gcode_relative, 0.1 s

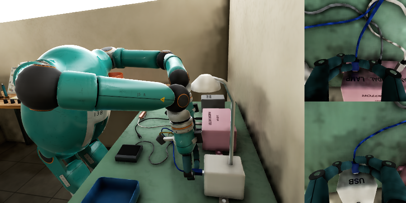R 585 -243 42, 15 5 -99, -6 100 4, 9, tips 0 -15 130, 12 7 131, -12 14 131. L 558 -37 42, 19 2 -98, -7 100 1, 9, tips 0 16 130, 12 -7 130, -12 -13 131. Base. Camera 664 -723 434, -34 88 -32, 94 33 -9

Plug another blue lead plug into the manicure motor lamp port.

T1 G91 G1 X2.2 Y0.3 Z-0.1 A0.0 B0.0 C0.0 S0.0
T2 G91 G1 X2.2 Y0.0 Z0.0 A0.0 B0.0 C0.0 S0.0
